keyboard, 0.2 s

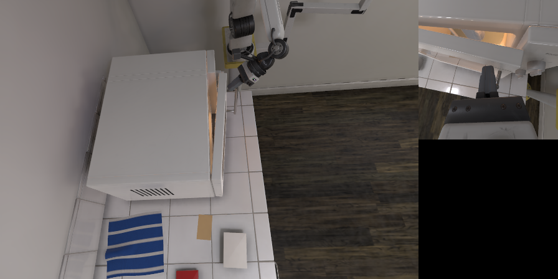R 35 619 478, -75 62 -22, -28 0 96, 0. Camera 898, -6 91 41, 100 7 0

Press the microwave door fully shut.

> a16 w2 e2
